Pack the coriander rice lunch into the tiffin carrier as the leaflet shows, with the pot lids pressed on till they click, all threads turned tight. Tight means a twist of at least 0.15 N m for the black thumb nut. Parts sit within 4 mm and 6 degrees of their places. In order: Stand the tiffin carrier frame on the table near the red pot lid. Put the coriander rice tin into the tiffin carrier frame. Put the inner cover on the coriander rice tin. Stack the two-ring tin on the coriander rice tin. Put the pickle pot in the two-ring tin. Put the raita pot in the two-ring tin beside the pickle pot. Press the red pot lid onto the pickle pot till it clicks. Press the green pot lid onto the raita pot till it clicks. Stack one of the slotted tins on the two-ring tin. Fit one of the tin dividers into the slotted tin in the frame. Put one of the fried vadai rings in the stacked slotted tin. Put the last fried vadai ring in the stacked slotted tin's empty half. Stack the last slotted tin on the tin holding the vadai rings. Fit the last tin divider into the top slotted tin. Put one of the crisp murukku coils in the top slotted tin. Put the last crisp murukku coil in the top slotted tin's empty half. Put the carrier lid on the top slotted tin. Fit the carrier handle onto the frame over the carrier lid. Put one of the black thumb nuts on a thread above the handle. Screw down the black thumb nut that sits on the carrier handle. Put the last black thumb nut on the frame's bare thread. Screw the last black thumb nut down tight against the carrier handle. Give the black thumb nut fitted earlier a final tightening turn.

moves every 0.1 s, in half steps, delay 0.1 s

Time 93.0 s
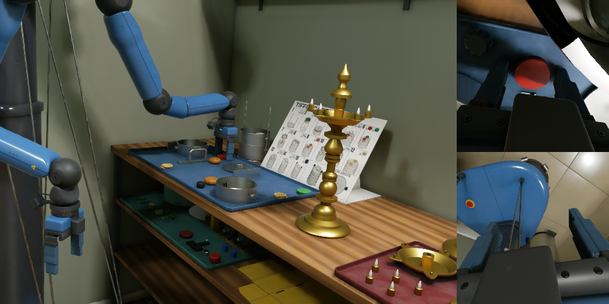C514 R410646503500600500476500403094e338557521 L504619690499600500559500420064e442559641

hold
hold
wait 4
L498500499500500500490
hold
hold
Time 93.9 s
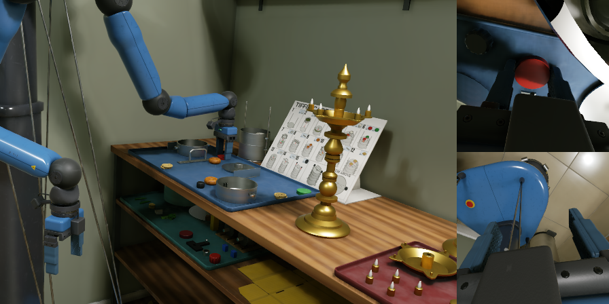C514 R410646503500600500476500403094e338557521 L504619690500600500559500420046e441560640

L500500500
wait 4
L502500501
hold
hold
hold
L500482500
L501462498
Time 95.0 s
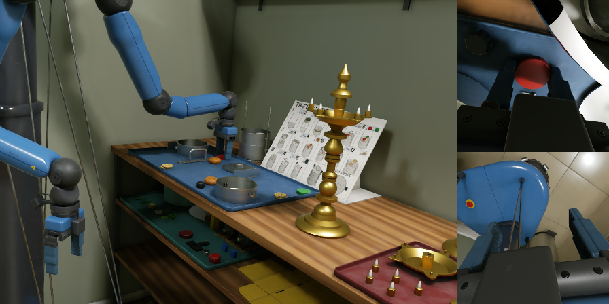C514 R410646503500600500476500403094e338557521 L504618690500600500559500420046e441560640

L503454500
L506452499
L513434499
L520416503501500498500
L536410509
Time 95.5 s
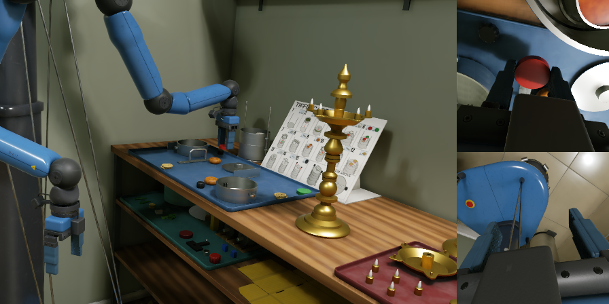C514 R410646503500600500476500403094e338557521 L506603690500600501559500420046e444558642

L549418514500502500500
L557436520
L558460523499500502500
L552482523
L545496520
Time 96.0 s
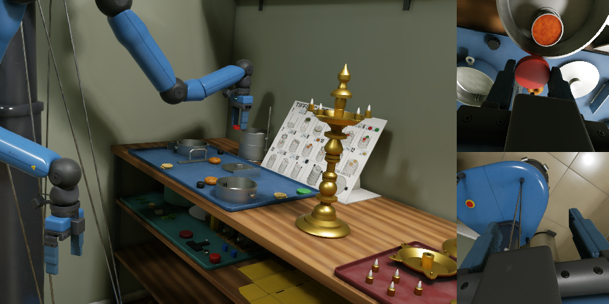C514 R410646503500600500476500403094e338557521 L519586694500600501559500419046e456549649

L540504517498502499500
L537506517
L522504511500500500500
hold
L500500500
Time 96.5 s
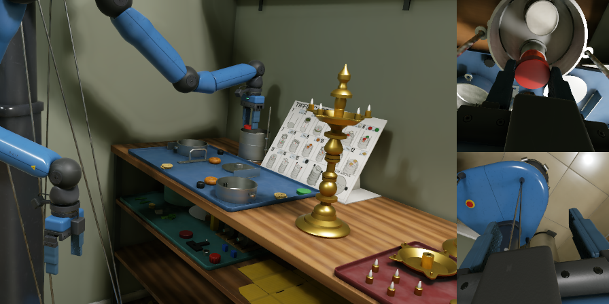C514 R410646503500600500476500403094e338557521 L529587698500600499559500419046e464540653

hold
L500502500
L500518500
L500532500
L500532500501500498500
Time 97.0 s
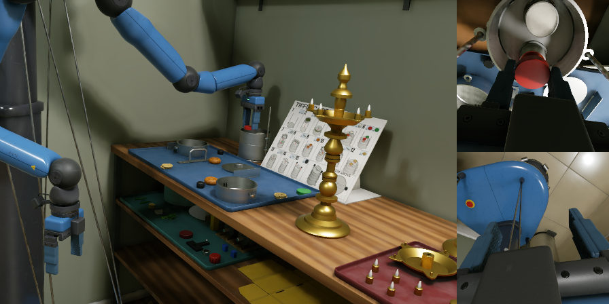C514 R410646503500600500476500403094e338557521 L529590698500600500559500419046e464540653

L500526500
L500520500
L500516500
L500510500
hold
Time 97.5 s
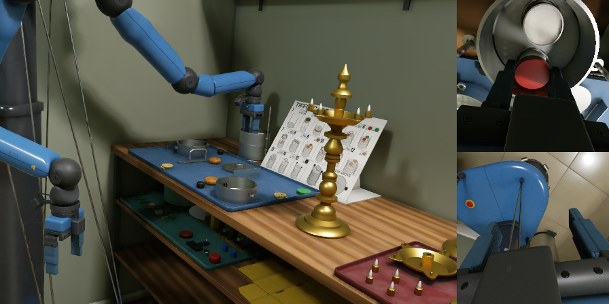C514 R410646503500600500476500403094e338557521 L529595699501600500559500419046e463540653

hold
hold
L498512499
L498516499
L498522499
L498524499
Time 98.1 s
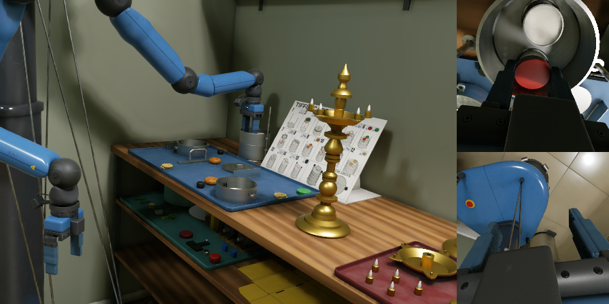C514 R409646503500600500476500403094e338557521 L529596699501600501559500419046e463540653

hold
hold
L498514499
L498506499
L498504499
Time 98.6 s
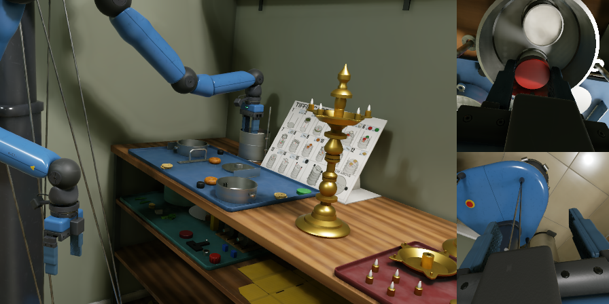C514 R410646503500600500476500403094e338557521 L529596699501600501559500419046e463541653

hold
hold
L498504499499500502510
L498504499499500502507
hold
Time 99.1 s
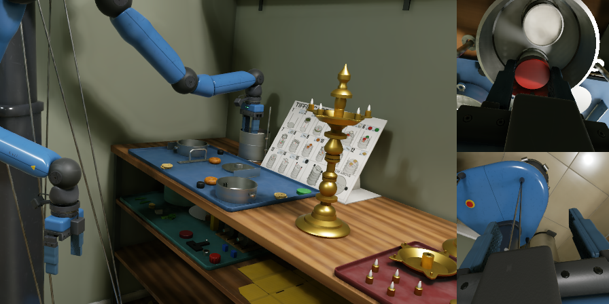C514 R410646503500600500476500403094e338557521 L529596698500600500559500419053e463541653

hold
L500496500
L500482500
L500466500500500500504
L500458497
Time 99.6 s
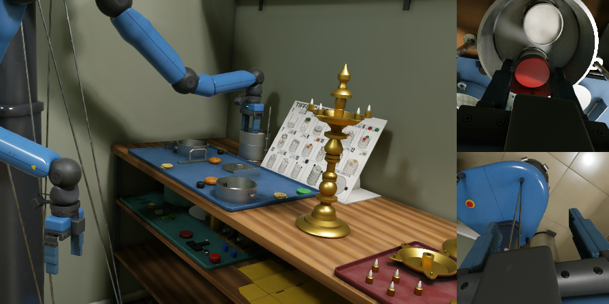C514 R410646503500600500476500403094e338557521 L529592698500600500559500419053e463540653

L499460494500502500500
L500472483500508497500
L501484471499514494500
L504490451499520492500
L508492434497526490500
